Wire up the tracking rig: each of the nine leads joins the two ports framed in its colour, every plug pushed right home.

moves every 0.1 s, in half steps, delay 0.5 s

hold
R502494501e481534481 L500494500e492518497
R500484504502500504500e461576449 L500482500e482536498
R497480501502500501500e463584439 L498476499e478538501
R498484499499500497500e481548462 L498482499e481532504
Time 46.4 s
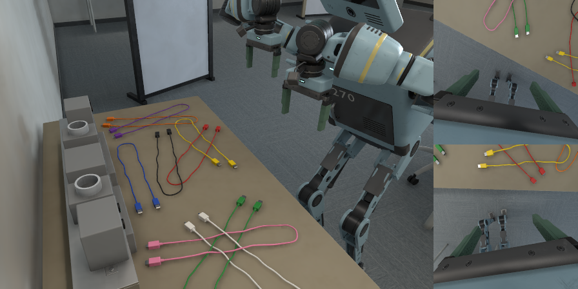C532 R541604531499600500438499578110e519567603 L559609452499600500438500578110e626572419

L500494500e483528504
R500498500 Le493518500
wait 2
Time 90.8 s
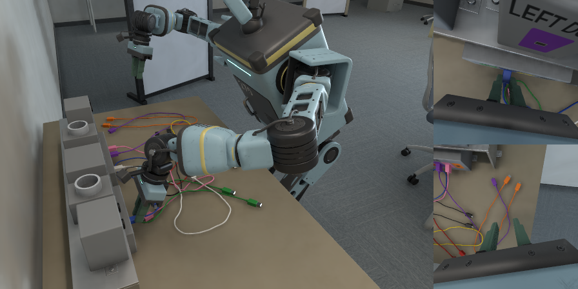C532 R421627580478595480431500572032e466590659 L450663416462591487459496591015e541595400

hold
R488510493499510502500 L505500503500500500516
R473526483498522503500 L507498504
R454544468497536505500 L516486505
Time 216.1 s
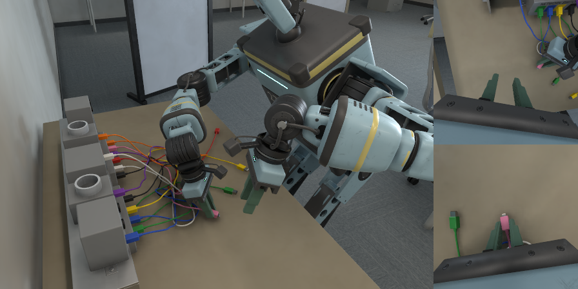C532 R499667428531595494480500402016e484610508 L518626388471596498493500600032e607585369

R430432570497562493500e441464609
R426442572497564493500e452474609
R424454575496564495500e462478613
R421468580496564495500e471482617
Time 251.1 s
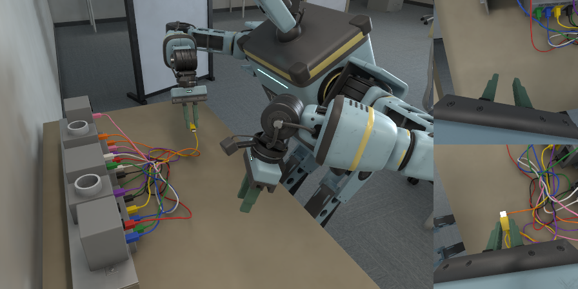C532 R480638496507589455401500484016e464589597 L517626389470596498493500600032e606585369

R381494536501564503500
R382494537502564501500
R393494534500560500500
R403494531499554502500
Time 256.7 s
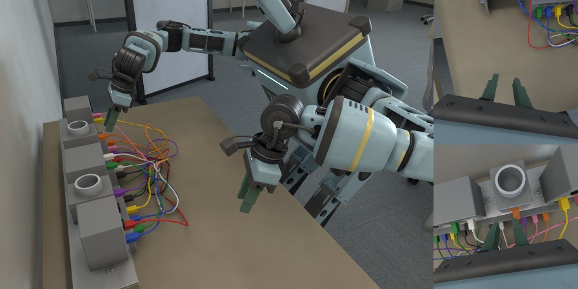C532 R420629477459590482460500592028e459583566 L517626389471596498493500600032e606585369

R512518465500500500500
R504516486
R500508496
hold
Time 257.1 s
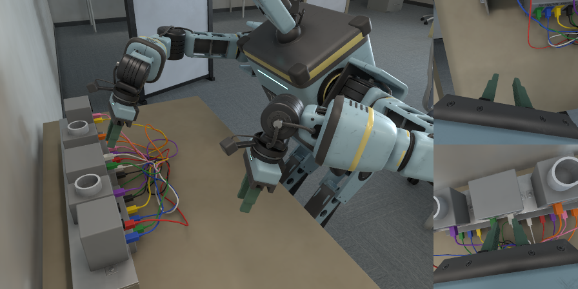C532 R428627453460590483460500592028e464582540 L517626389470596498493500600032e606585369

hold
hold
hold
hold
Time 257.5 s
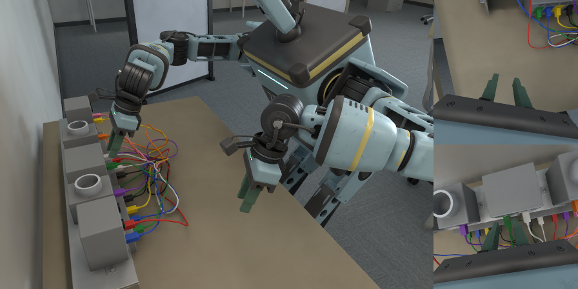C532 R431630446460590483460500592028e467583531 L517626389471596498493500600032e606585369

R498500499
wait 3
R499516502
R497534501501500498500
R496542502
R497536501
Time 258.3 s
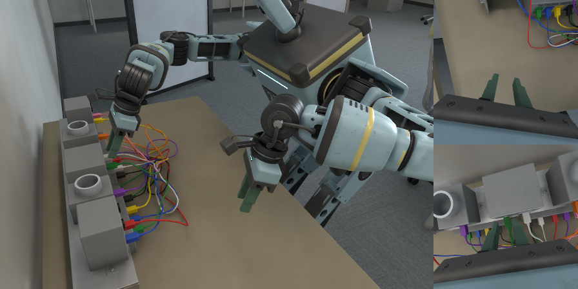C532 R430630445460590482460500591028e467584531 L517626389470596498493500600032e606585369

R499530502
R500522500
R500512500
hold
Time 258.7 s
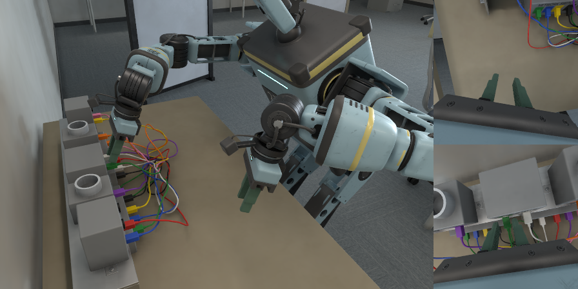C532 R430634445460590483460500591028e467586531 L517626389470596498493500600032e606585369

hold
R500500500500500500480
hold
hold
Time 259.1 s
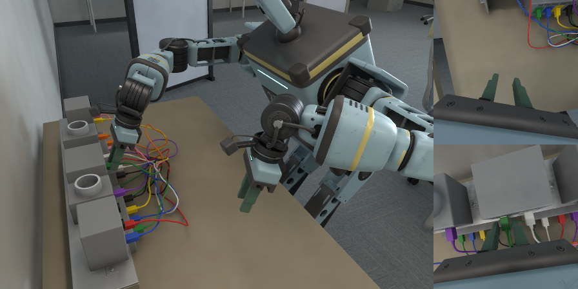C532 R430640446460590483460500591028e466589531 L517626389470596498493500600032e606585369

R500500500
hold
hold
R492500497
R485500493499500502500
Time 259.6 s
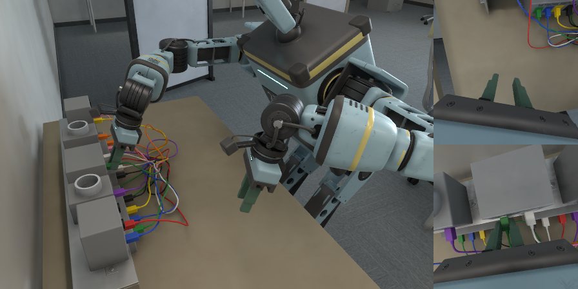C532 R430640446461590483459500591016e466590531 L517626389470596498493500600032e606585369

R478500491e506496487
R471500489
R473500490
R475500491
R488500497
R501500503
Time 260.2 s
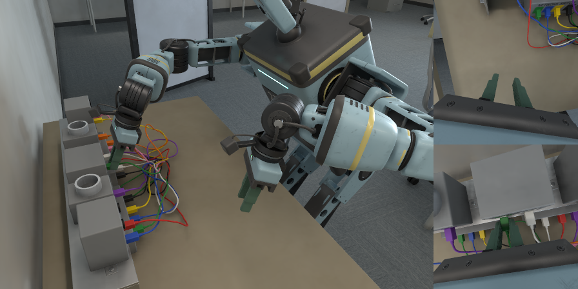C532 R430640446461591483459500591016e467590530 L517626390470595498493500600032e606585369

R503500502
R503500502
hold
hold
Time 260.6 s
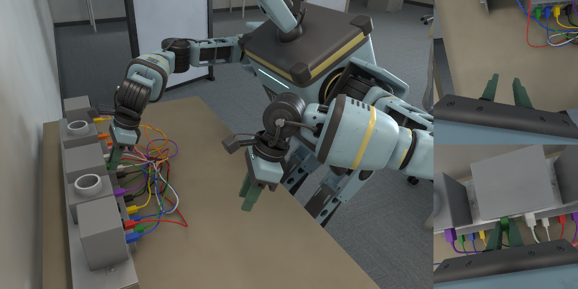C532 R429640445462591484459499591016e468589529 L517626390470595498493500600032e606585369

R503500502500500500516
hold
hold
hold
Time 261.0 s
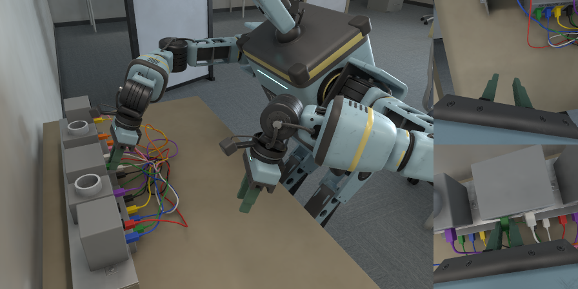C532 R429641445460590482459500591016e466589531 L516626389470596498493500600032e606585369

R502498501
R513484506
R525468516
R533462535501498498500
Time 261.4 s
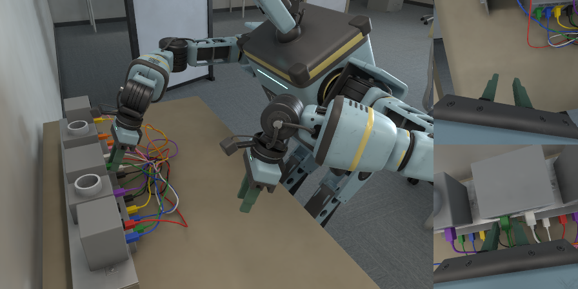C532 R430641446460590482459500591032e466589531 L517626389470596498493500600032e606585369

R531466555502496497500
R522476589502492497500e474476594
R513484619502488497500e473478622
R507490632502488494500e479490635
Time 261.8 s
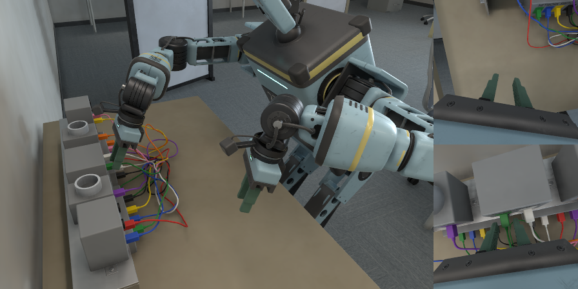C532 R432638447460590482459500591032e466588532 L517626389470596498493500600032e606585369

R508492633503488492500e490500636
R507492635504486493500e505500635
R508492633506486494500e515502634
R507494635503488495500e527504630
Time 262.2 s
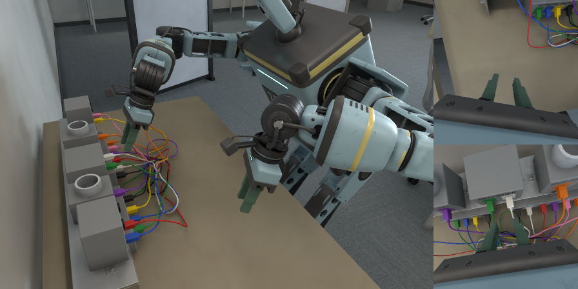C532 R438632462462590481455499589032e462583546 L517626389470595498493500600032e606585369

R507492635503488495500
R509492636504486493500
R509490636506486494500
R507492635505488496500
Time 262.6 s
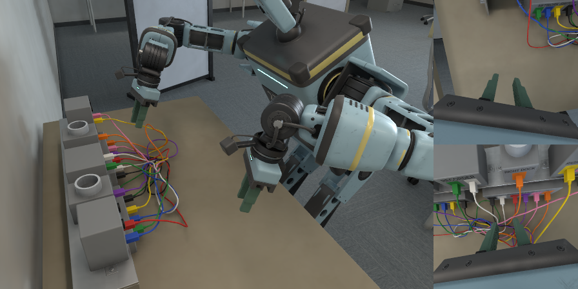C532 R440630491467592480447500585032e460582575 L517626389470595498493500600032e606585369

R508492630505488496500
R507492613503488495500
R505494593503490495500
R503496566504494498500
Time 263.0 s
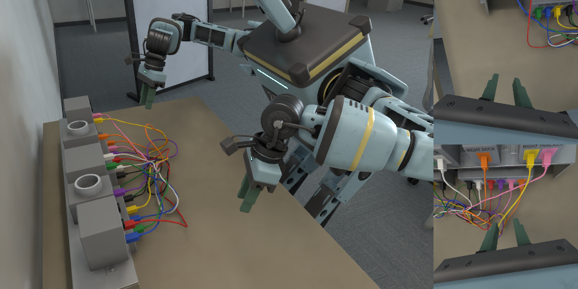C532 R442628519473594479439500579032e468584604 L517626389470595498493500600032e606585369

R502498542
R500500519501498498500
R500500504
hold
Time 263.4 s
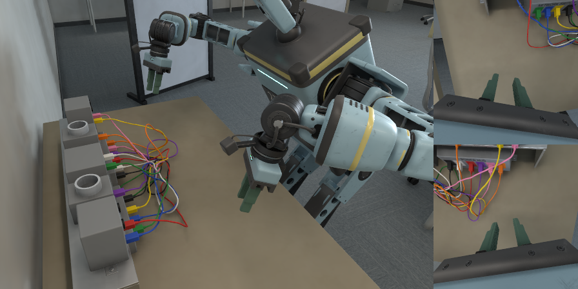C532 R444627545478595479432501574032e483588625 L517626389470595498493500600032e606585369

hold
hold
hold
hold
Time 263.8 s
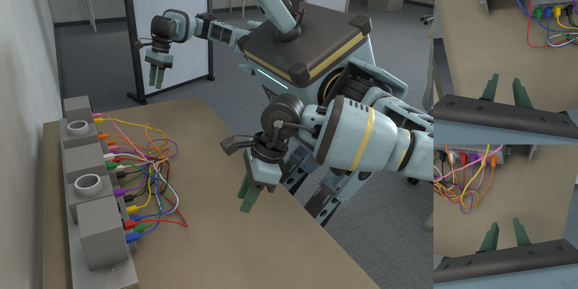C532 R444626552479596479430500572032e490590631 L517626389470596498493500600032e606585369

hold
hold
hold
hold
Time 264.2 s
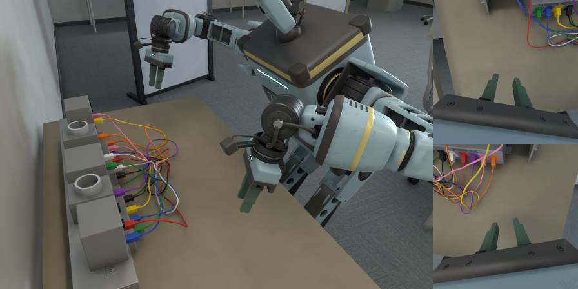C532 R444626552479596479430500572032e490590631 L517626389470596498493500600032e606585369

hold
hold
hold
hold
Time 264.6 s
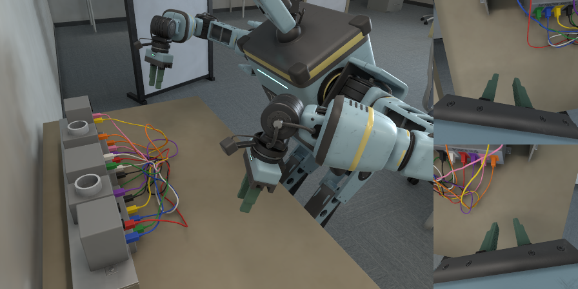C532 R444626552479596479430500572032e490590631 L517626389470596498493500600032e606585369

done
